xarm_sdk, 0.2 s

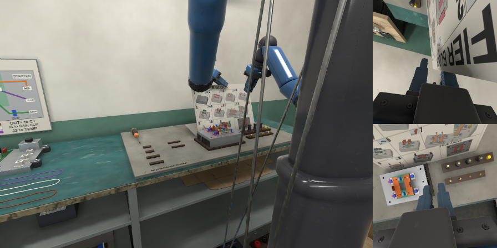R 510 -59 292, 41 15 -90, 34 -94 0, 14. L 697 27 304, 27 -78 -56, 92 39 -9, 27. Base. Camera -429 287 386, 96 -3 -28, -3 -100 -1
right.set_servo_cartesian([510.0, -59.2, 291.6, -180.0, -25.8, 19.7])
right.set_gripper_position(124)
left.set_servo_cartesian([696.9, 26.7, 303.9, -170.6, 55.4, 120.7])
left.set_gripper_position(242)
base.move(0.0, 0.0, 0.0)

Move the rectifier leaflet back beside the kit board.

right.set_servo_cartesian([510.5, -59.2, 291.3, -180.0, -25.7, 19.7])
left.set_servo_cartesian([738.1, 45.2, 287.5, -170.6, 55.4, 120.7])
